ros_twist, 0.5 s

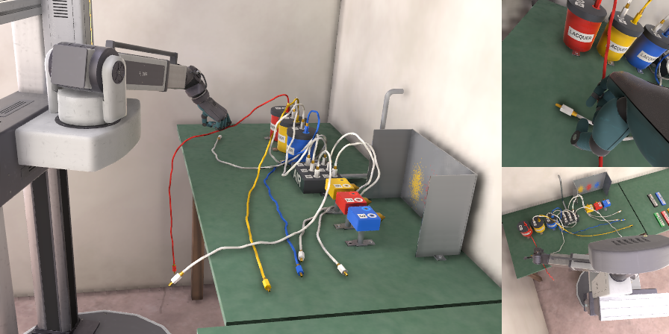R 256 649 848, -12 27 -95, 99 -2 -13, 8, tips 17 29 104, 18 67 105, 7 36 87, -8 31 78, -18 32 70. Base. Camera 611 -1306 1518, -10 92 -38, 99 13 5

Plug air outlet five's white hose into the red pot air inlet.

twist: {linear: {x: 0.001, y: 0.001, z: -0.005}, angular: {x: 0.00, y: 0.01, z: -0.01}}
gripper: {position: 0.009}
thumb: {thumb_x: 0.000, thumb_y: 0.000, thumb_z: 0.000}
index: {index_x: 0.000, index_y: 0.000, index_z: 0.000}
middle: {middle_x: 0.000, middle_y: 0.000, middle_z: 0.000}
ring: {ring_x: 0.000, ring_y: 0.000, ring_z: 0.000}
little: {little_x: 0.000, little_y: 0.000, little_z: 0.000}
cmd_vel: {linear: {x: 0.000, y: 0.000}, angular: {z: 0.000}}
